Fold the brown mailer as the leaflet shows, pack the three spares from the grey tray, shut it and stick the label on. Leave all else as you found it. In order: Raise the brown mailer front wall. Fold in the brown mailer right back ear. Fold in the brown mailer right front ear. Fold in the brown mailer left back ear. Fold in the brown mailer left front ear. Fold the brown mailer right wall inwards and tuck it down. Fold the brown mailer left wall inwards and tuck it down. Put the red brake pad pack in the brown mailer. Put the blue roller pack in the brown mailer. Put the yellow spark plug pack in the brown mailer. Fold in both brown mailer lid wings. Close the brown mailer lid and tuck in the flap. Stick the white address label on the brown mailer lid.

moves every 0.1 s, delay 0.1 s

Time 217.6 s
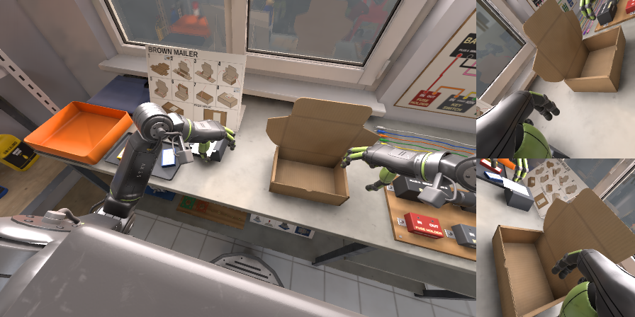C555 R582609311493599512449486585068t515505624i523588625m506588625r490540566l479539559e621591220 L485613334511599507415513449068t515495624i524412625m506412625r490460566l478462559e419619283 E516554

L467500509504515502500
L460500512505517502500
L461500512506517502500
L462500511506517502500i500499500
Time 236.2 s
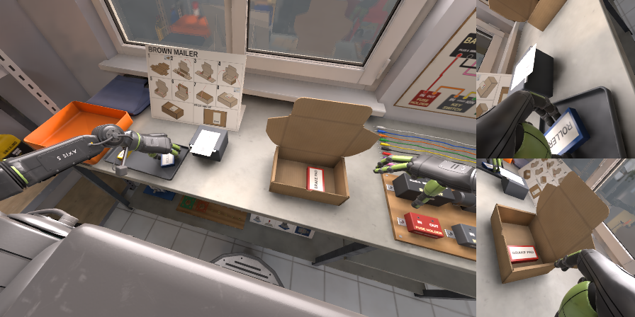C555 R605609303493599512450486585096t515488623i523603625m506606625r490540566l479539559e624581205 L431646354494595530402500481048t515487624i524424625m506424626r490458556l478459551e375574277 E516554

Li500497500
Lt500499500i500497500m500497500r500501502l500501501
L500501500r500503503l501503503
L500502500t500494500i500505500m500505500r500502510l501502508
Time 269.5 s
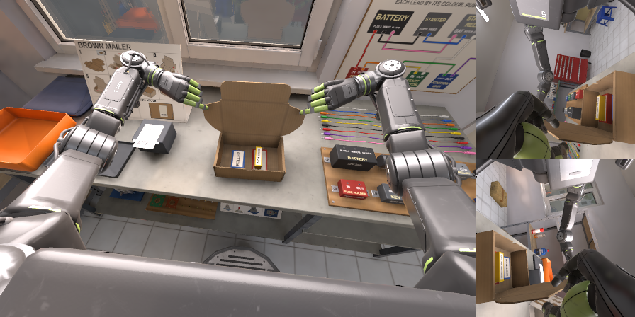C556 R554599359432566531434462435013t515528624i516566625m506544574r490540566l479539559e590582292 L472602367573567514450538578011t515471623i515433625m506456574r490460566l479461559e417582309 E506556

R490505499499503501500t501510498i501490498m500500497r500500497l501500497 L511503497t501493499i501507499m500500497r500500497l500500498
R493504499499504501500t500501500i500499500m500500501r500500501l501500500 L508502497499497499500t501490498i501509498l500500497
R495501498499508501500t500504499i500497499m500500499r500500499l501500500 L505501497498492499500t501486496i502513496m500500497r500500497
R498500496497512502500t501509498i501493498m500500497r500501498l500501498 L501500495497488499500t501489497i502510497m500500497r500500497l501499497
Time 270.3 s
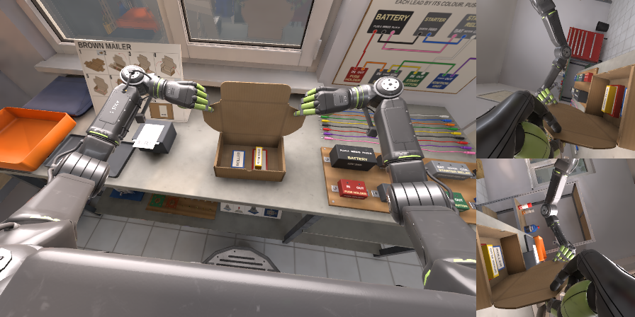C556 R549601358440566544421456458002t514535623i516560623m506543572r490540564l479539558e594595281 L477604365569566529433544559000t514463623i517442623m506456568r490460560l479460554e410593299 E506556

R498499495494515500500t502502499i500499500r500500497l501500497 L501498495494485501500t503500500i499498501r500499498l500499498
R497499494492515498500t502504499i500497499r500500497l501501498 L501498494493485502500t504501501i499497501r500498500l500499500
R497499494491515498500m500500497r500500497l500501498 L502497493492486503500t504501501i499497501m500500502r500499502l500500502e489504487
R496499494490514499500t503506499i501496499m500500497l500500498 L503498493491486503500t503501501i499496501m500500503l500501503
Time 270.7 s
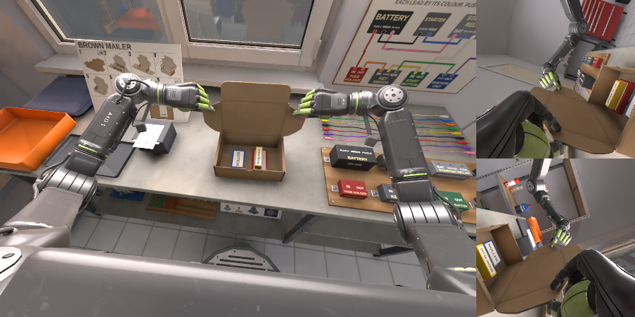C556 R549601357451571550413453482003t514534623i516560624m506543569r490540561l479540555e597601272 L477603363560571537420547538003t513466624i516441624m507456565r490459558l479459553e403597292 E506556

R496498495490514499500t503507498i500495499m500500497r500501497l500500498 L504498494490486502500m500500504r500501503
R496498495490514500500t503508498i500494499m500500497l500501498 L504498494490486502500t502499500m500500504r500501503l500501502
R495499495491515500500t502508498i500494498m500500497r500501498l500501498 L505498494491486501500t501499499l501500502
R495499495492516500500i500495499m500501498 L505498494492485500500m500500502r500500502
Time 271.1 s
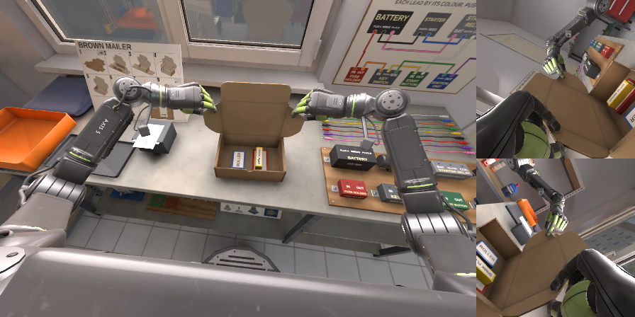C556 R547601355462579548412453508002t514535623i516559624m507544565r490541558l478541552e601602267 L478603361548579538413547513007t514469625i516438625m507456570r490460562l478460556e398596288 E506556

R495499496493516501500t502505499i500498499m500501498r499501498l500501499 L505498494492484500500i500499500m500500502l500500502
R495499496493516502500t503503500i500500501m500501500r499501499 L506499494493484500500t502498500r500500501
R494499496493515502500t503502500i500501500m500500501r499501501l500500501 L506499495493485499500t502497500
R494499497493515503500t503499501i500502501m500500503r500500502l501499502 L506498495492485498500t502494499i500502499l501500500
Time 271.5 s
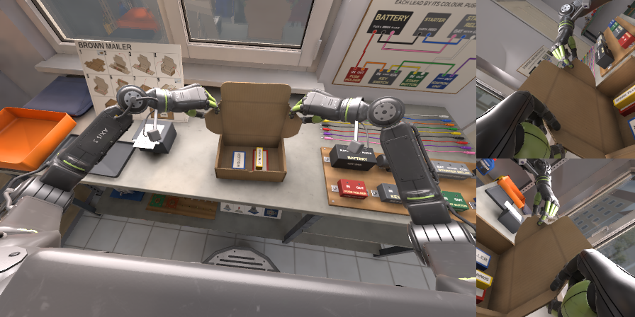C556 R545601354472583547418453534003t512534623i516559624m507545563r490542556l478542551e603603263 L480603359539583539413547487009t513471624i516437625m507457572r491460564l478460558e394594285 E506556

R494500498492516504500m500499504r500499503l501498503 L506499495492485497500t503492498i500504499m500500498r499499498l501500498
R493500498493516504500t503499500i499502501m500499504r500499503l501498503 L507499496493485497500t503493499m500500497
R492500498495517503500t503499500m500500504r500499503l500499503 L508499496495484498500t502493499m500500497r500500497l500500498e514518497
R493500498497516502500i499501500m500500503r500499503 L507499497497484498500t502494499m500500497r500500497l500500498e527532494
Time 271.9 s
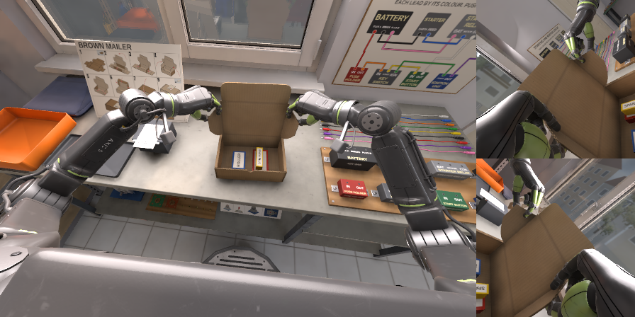C556 R543601353478587545432453556006t512531624i516561625m507543567r490541560l479540555e602605261 L482603358533586538420547462007t513470624i516440624m507457570r490459562l479460556e393595284 E506556

R495500498498510501500i500501500m500500503r500500503l500500502 L504499499498489499500t502496499r500499498l500499498e522525495
Rr500500502 Lt503497499i500499500r500499499e510510499
Rt503499501i500502501m499500502r500500502l500500502 Lt503498500i500498501m500500501r500500501l500500501
Rt504499501m499500502r500500502 Lt502498500
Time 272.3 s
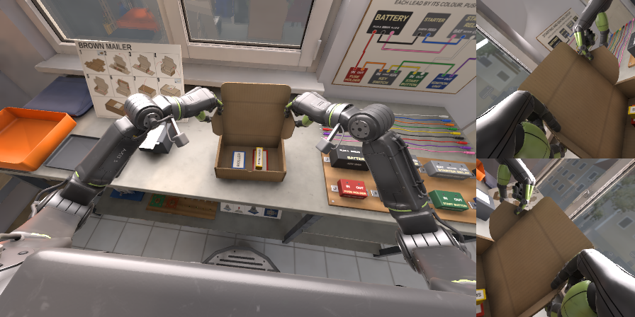C556 R542601353482587546440453565007t512530624i516562625m507543571r490541563l478540557e599608261 L483603358529587540426547451006t513469624i516440624m507456568r490458560l478459554e400604282 E506556

R499500499500501500500m500500502r500500502l500500502 L501499499500498500500t502499500i499498501m499500502r500501502l501501502e506505499
R497500499499508500500t504500500m500500502r500500502l501500501 L504499498499492500500m499500502r500500502e532528494
R494500499498515501500t504501500m500500502 L507499498498486499500m500500503r500500502l501500502e561545488
R492500499498517502500l501499501 L507500498497483498500r500500502e573543485
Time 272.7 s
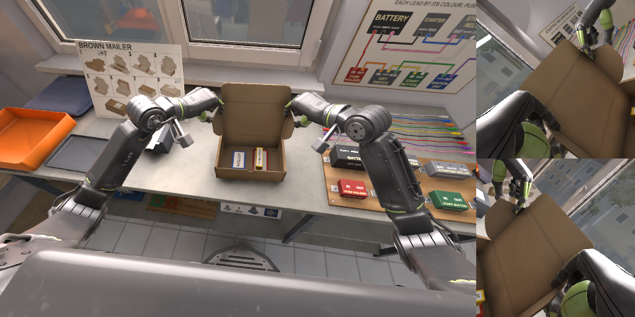C556 R541601353485588546446454570010t513529625i516564626m506543573r490541565l478540559e598609261 L484603357526587542431547445009t513471625i515438625m506457570r490459562l479461556e406609280 E506556

R493499499498517503500t504501500 L506500499497482497500t502499500i500498500m500500502r500500502l500500502e571531486
R493499500496516506500t504501500 L505500500495484495500m500500502r500500502e565521487
R493500501496513508500t503503499i500498499 L505500499494487493500t503496499i500501500m500500503r500501502l500501502e557512489
R495500499499504505500t502504500i500498500 L504501498498495496500t503491498i501506499m500500501r500500501l500500501e530506491
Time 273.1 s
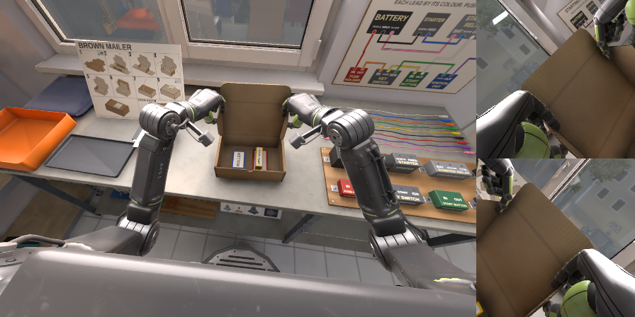C556 R539601353489589545468454583010t515529625i516564626m506543574r490541566l479539560e587614263 L486603357522588542449547428011t513472625i515436625m507457573r490459565l479461558e435623274 E506556

R497500497503496500500 L502501496503504501500t503487497i501511497m500500497r500500498l500500498e502503494
R498500496505492497500t502503500 L500500496505508502500t503485496i502513496r500500497l501500497
R498500496505491497500t502502499i500498499 L500500496506509502500t503485496i502511496m500500497l501500497
R499500497505491497500t501505498i500494498m500500499r500500499l500500499 L500500497505509502500t504485495i502510496m500500497r500500497l501499498
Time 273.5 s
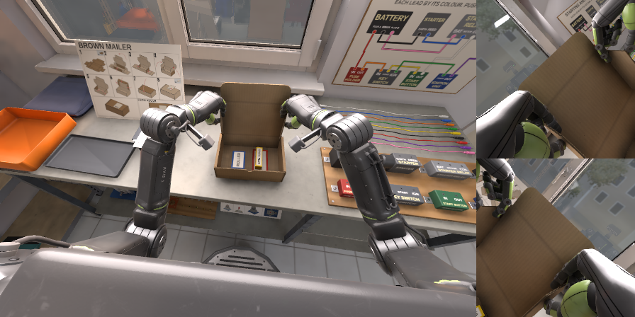C556 R537601352487587548463451579006t514532624i516562626m506543574r490541566l479539560e587615261 L487603356524586544446550432000t513465623i516445623m507457571r490460563l479461557e440625271 E506556

R499500497504491497500t501510497i501489497m500500497r500500497l500500497 L500499497504508502500m500500497r500500497l501500498
R500500498503492497500t502515495i502486495l501500497 L500499497504508502500t504487496i501509497m500500497l500500498
R500499498504492497500t502510497i501492497m500500497r500500497l501501497 L500499497504509502500m500500497r500500497l500500498
R500499497504491497500t503511497i501492497m500500497r500500497l501501497 L500500497504509502500m500500497l500500498
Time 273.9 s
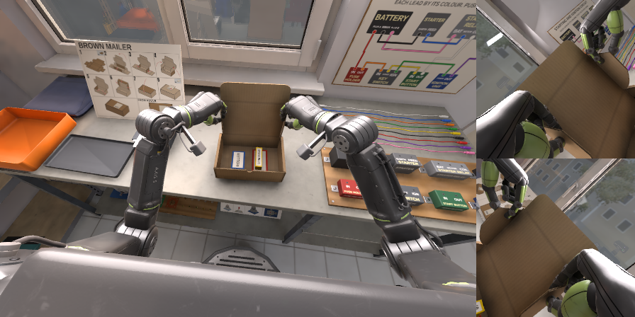C556 R537601352485585551451449570000t513537623i517554623m506543571r490540563l479539557e593613259 L487603356527584547436552444000t514462623i517446623m507457567r491460560l479461554e434625270 E506556

R500500496504491497500t503512496i501491496m500500497 L499500497505508502500t503487496i502511496m500500497r500499497l500499498
R500500497505491498500t503509497i501494498m500500497r500500497l500500498 L499501497505508502500m500499498l500499498
R500500497505491498500t503510497i501492497m500500497l500500498 L499501496505509503500m500499498
R500500496504492497500t503511496m500500497r500501497l500500498 L499501496505509503500r499499499l500499499
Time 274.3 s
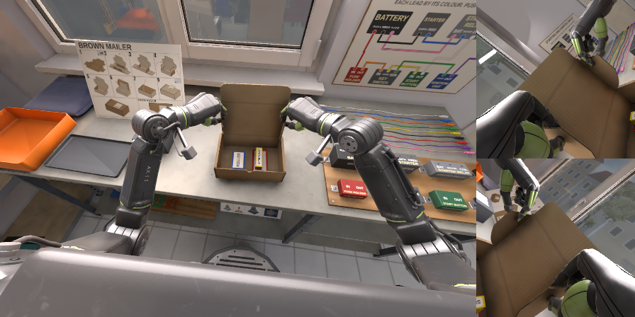C556 R537602351481582555439447559000t514538623i517554623m506543568r490540560l479540554e599610257 L487604355531582549427553457000t514461623i517447624m507456564r491459557l479460552e429624271 E506556

R501500496504492497500t502510497m500500497l500501498 L499501497505509502500t503487496i502511496m500499499
R501500497505491497500t502505499i501497499m500500497r500501498l500501498 L498500497505508502500r499498499l500499499
R501500497505491497500t501503500i500499500m500501498r500501498 L498500497505508502500
R500500497504491497500l500501499 L499501497505509502500i501513495
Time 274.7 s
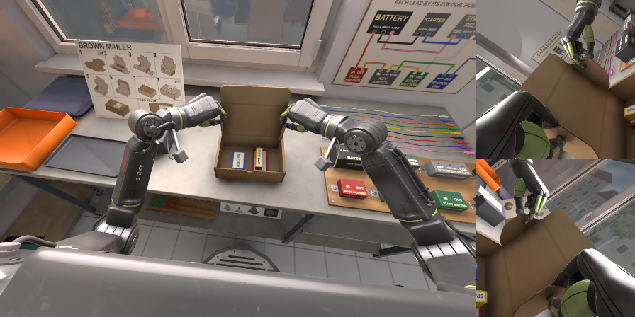C556 R537602350478579557429447547000t514538623i517554624m506544564r490541557l478541552e604606256 L486604354534579551420553471000t514460623i518447624m507455563r490458556l478458551e423622271 E506556

R499500498504492496500t501504499i500497499r499501499 L500501498505509503500e488494503
R499501498504492496500t501505499 L500500498505509503500
R499500498504492497500 L499500498504508502500
R500500499503495499500t501506498i501495499 L500500499503505501500
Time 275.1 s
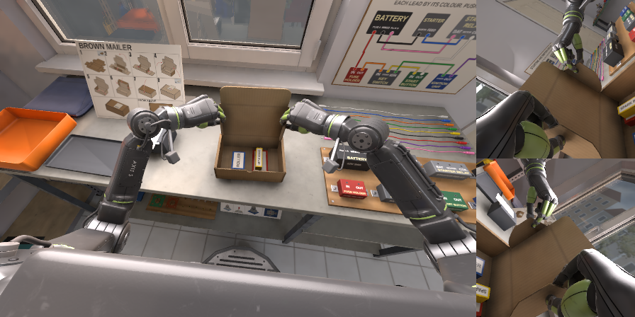C556 R537603349475577559421449534000t514538623i517554624m506545564r490542556l478542551e608602256 L486605353538577552415551486000t514460623i517447624m507455563r490457556l478458551e418620272 E506556

R500500499501498500500t501508497i501493498r500501500
Rt501509497i501492497m500501499
Rt502510497i502490496
R499500498501500500500t501503499i501497499 L500501498501499500500
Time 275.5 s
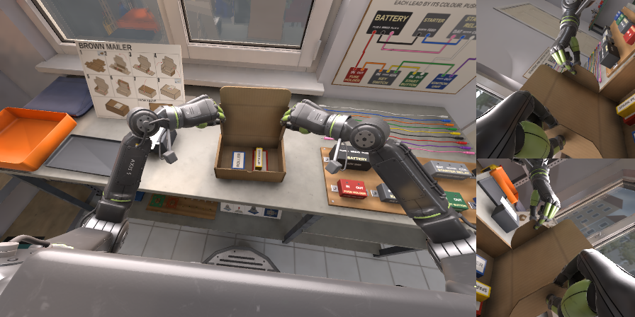C556 R537603349474576560420449530000t514539623i517553624m506545563r490543556l478542551e609601256 L486605353539576552415551490000t515461623i517447624m507455563r490457556l478458551e417619273 E506556

R500503493506499499500t501505498i501496498r500500499 L500503492506499499500
R500506487511499499500t501507498i500494498 L500506487511498499500
R500508485513499499500t501509497i501492497 L500508485513498499500
R499509485512499499500t502510496i502490496 L499509485512499499500
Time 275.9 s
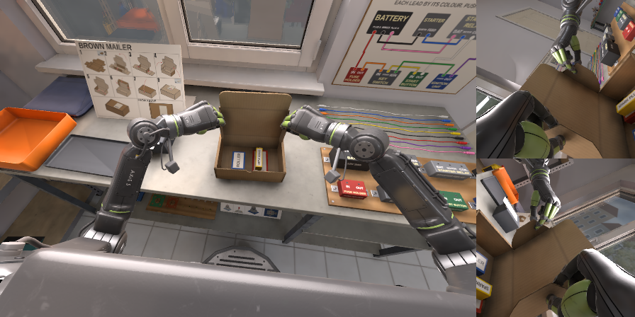C556 R537604346474569567419447524000t514539623i517554624m506545563r490543556l478542551e610602251 L486606350539569561415553494000t515461623i517447624m507455563r490457556l478458551e417622267 E506556

R499510487512500499500t502511496i502488495 L499510486511500499500
R499511488512500499500t503512496 L499510487511500499500
R498512488512500499500i502488495 L499511488512500499500
R498512488512500499500 L499512488512500499500
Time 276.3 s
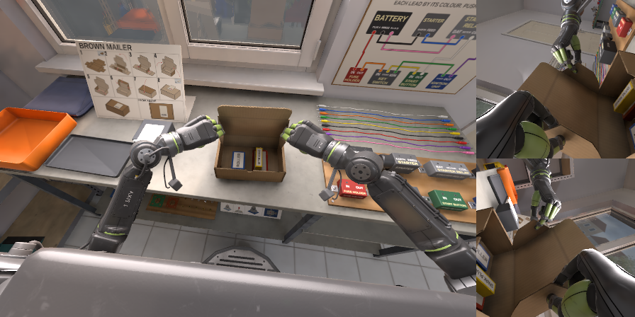C556 R537608341475557579418445514000t514540623i517553624m506545563r490543556l478542551e612604242 L486610345540557572416555503000t514461623i517447624m507455563r490457556l478458551e416624254 E506556

R499513489511500499500e504499486 L499513489512500499500
R499513490511500499500e489515480 L498513491511500499500
R498514491511499499500e469534470 L498514491511500499500
R497514492511499499500e456541467 L498514492511500499500
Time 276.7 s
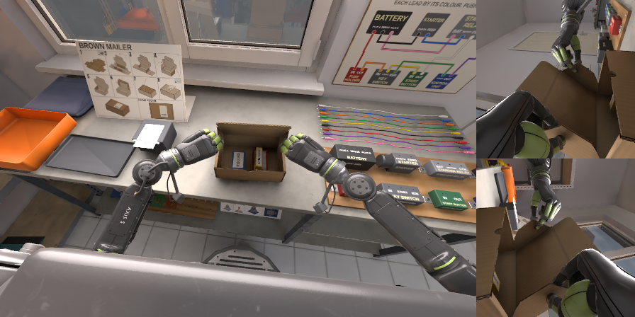C556 R537613336476543587417445504000t514540623i518553624m506545563r490543556l478542551e611605234 L485615340541543580417555513000t514461623i517447624m507455563r490457556l478458551e414625243 E506556

R498514492512500499500e453536469 L498515493511500499500
R499514493512500500500e456527474 L498514494511499499500
R499510496508500500500e471515485 L499509497507499500500
Re489505495 L500503500503500500500
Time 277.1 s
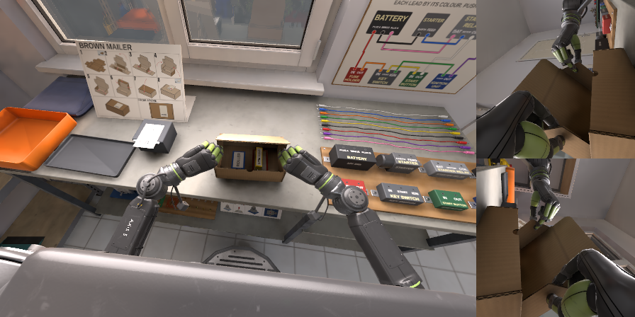C556 R537618334477528593416446495000t514540623i518553624m506545563r490543556l478542551e593620221 L484620337541528586418554522000t514461623i517447624m507455563r490457556l478458551e420626234 E506556

L500501501
hold
Lt503489497i501510496
L501499499500501500500t501496499i500504499
L501498497499502500500t500501500i500499500
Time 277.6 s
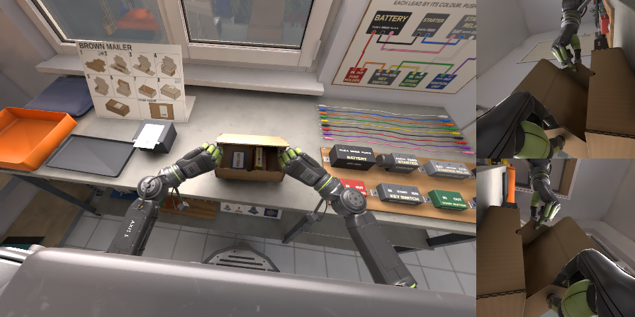C556 R537618333477527593416447495000t514540623i518553624m506545563r490543556l478542551e590621220 L484620337542527587418553523000t514461624i517447624m507455563r490457556l478458551e421627233 E506556

L500497498t500503500i500497500
L497496499499500500500t501498499i501500499
L495495494499500501500t501499499i500498500
Rt505512496 L492494487t501502499i500495500
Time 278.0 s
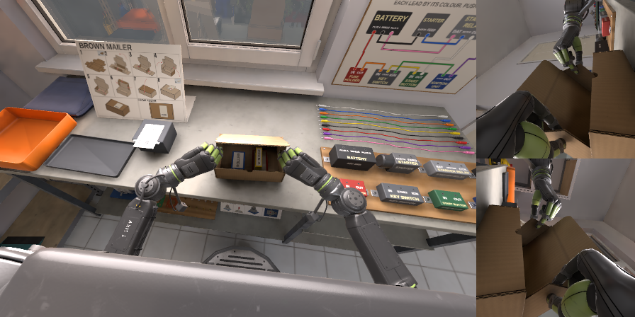C556 R537618333477527593416447495000t514540623i518553624m506545563r490543556l478542551e590621220 L484619336543529586418553523000t513464624i517446624m507455563r490457556l478458551e419626233 E506556

L487492481t501513500i499487501m500499503r500501502l500501501
L481491478i498485501m500501507r500502506l501502505
L474491482i498489501m500502508r500501505l500502504
L469491489499500499500m499502507r500503505l501501506
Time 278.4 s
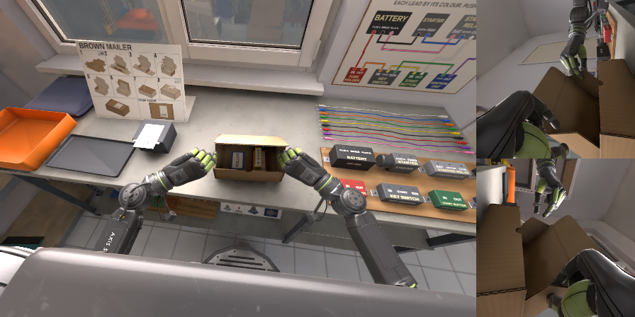C556 R537618333477527593416447495000t514540623i518553624m506545563r490543556l478542551e590621220 L477616327543529585418553523016t515475624i516432625m507455567r490459559l478460553e414623226 E506556

L478494497495500495500t501513500i500487500m499501505r500502504
L492497502489500491500t500523501i500477500m500500502l501500504
R500500500 L499498505486500489500m500500502l500500502
L500497506486499488500t500513500r500499501
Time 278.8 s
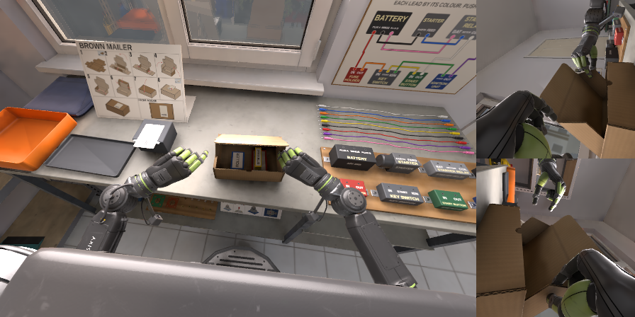C556 R537618333477527593416447495000t514540623i518553624m506545563r490543556l478542551e590621220 L469614326546535582423562516042t515492625i515413626m506457573r490461564l479461559e409620222 E506556

L500497505485499488500r500499501
L500498504485500489500r500499501
L500498505486500489500
L500498506486499488500r500500501
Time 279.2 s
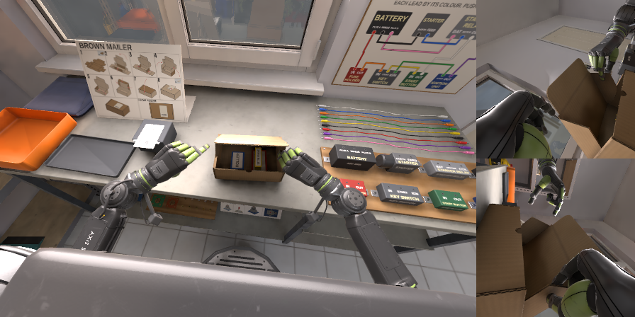C556 R537618333477527593416447495000t514540623i518553624m506545563r490543556l478542551e590621220 L470613328552544573435576500053t515500624i515407625m506457574r490460565l478461559e406619225 E506556

L500498505486499488500
L500498505486500489500
L501498505486500489500
L501499505486499489500e496499506
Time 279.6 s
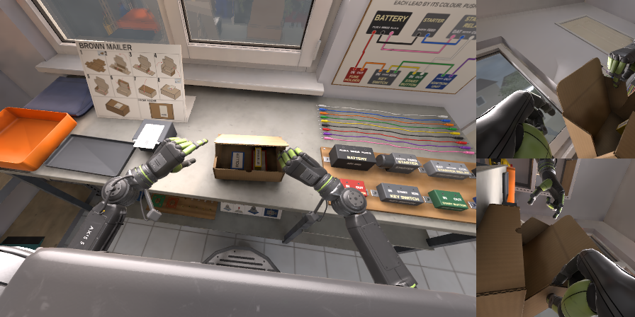C556 R537618333477527593416447495000t514540623i518553624m506545563r490543556l478542551e590621220 L470613330560550563449584481053t515500624i515407625m506457574r490460566l478461559e402617228 E506556

Rt506512496i501487495 L501499505486499488500e496499506
L501500505486500488500e493497507
L502500506486500489500e492496508
Rt506510497i501490496 L503500506486500489500
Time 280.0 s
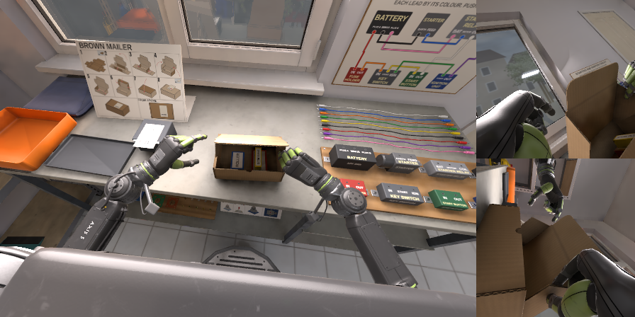C556 R537618333477527593416447495000t514540623i517553624m506545563r490543556l478542551e590621220 L471613332568552552464585462053t515500624i515407625m506457574r490460566l478461559e400616231 E506556

Rt507512495i502489495 L505502506486499489500
Rt506513495i502488495 L506503507486499489500
L507503507485500488500
L508504507486500489500
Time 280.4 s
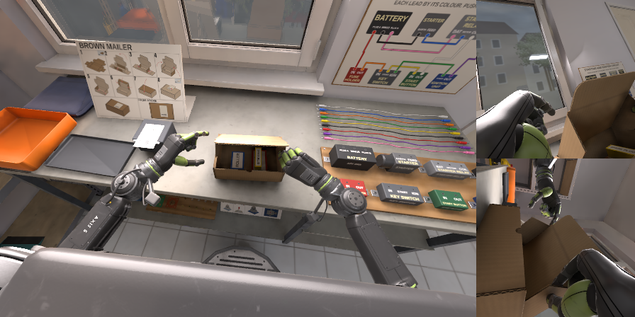C556 R537618333477527593416447495000t514540623i517553624m506545563r490543556l478542551e590621220 L474614334576550541479579443053t515500624i515407625m506457574r490460566l478461559e397615236 E506556

L505503505492499493500
hold
L500499499499500500500
hold
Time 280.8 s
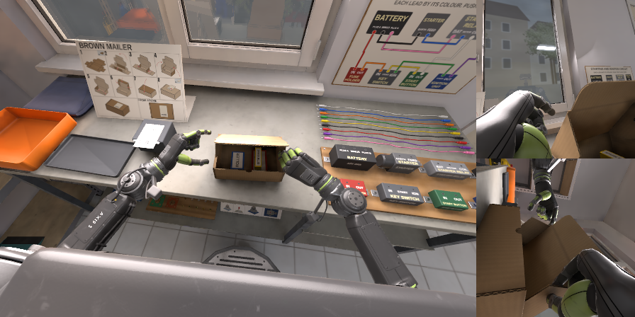C556 R537618333477527593416447495000t514540623i517553624m506545563r490543556l478542551e590621220 L476615335581547536486574435053t515500624i515407625m506457574r490460566l478461559e396614239 E506556

hold
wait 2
L501500501
L501499502
hold
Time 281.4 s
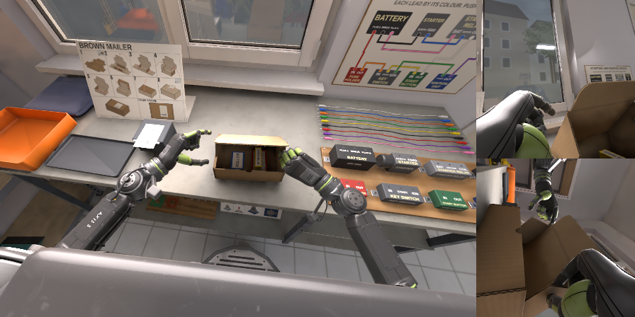C556 R537618333477527593416447495000t514540623i517553624m506545563r490543556l478542551e590621220 L476615335580547536486574434053t515500624i515407625m506457574r490460566l478461559e395614239 E506556

hold
hold
L510505504501499500500
L519510507501498500500
L519510507
